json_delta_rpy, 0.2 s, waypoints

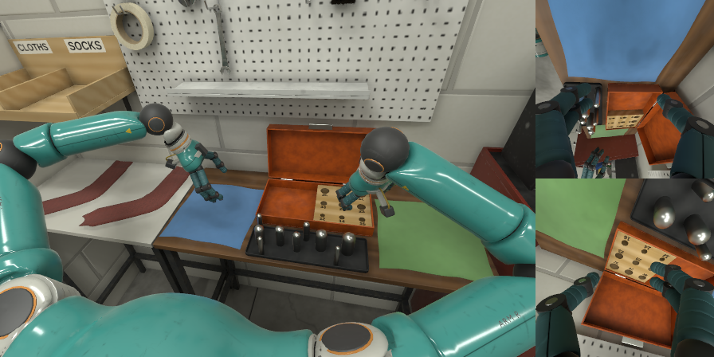R 484 -290 153, 51 -4 -86, -33 92 -24, 70, tips 0 -44 146, 12 43 147, -12 43 147. L 531 92 133, 18 -42 -89, 98 8 16, 90, tips 0 54 146, 12 -53 147, -12 -53 147. Base. Camera -34 -179 596, 77 18 -61, 17 -98 -7

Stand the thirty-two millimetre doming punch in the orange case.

{"right": {"position": {"x": -6.1, "y": 10.5, "z": -3.4}, "rotation": {"roll": 3.2, "pitch": 5.1, "yaw": -5.9}, "thumb": {"thumb_x": 0.0, "thumb_y": -0.1, "thumb_z": 0.0}, "index": {"index_x": 0.0, "index_y": 0.3, "index_z": 0.0}, "middle": {"middle_x": 0.0, "middle_y": 0.1, "middle_z": 0.4}}, "left": {"position": {"x": 0.1, "y": 0.0, "z": -0.4}, "rotation": {"roll": 0.0, "pitch": -0.1, "yaw": 0.0}, "thumb": {"thumb_x": 0.0, "thumb_y": 0.2, "thumb_z": 0.0}, "index": {"index_x": 0.0, "index_y": 0.0, "index_z": -0.3}, "middle": {"middle_x": 0.0, "middle_y": -0.3, "middle_z": 0.0}}, "base": {"forward": -0.2, "left": 0.1, "turn_left": 0.0}}
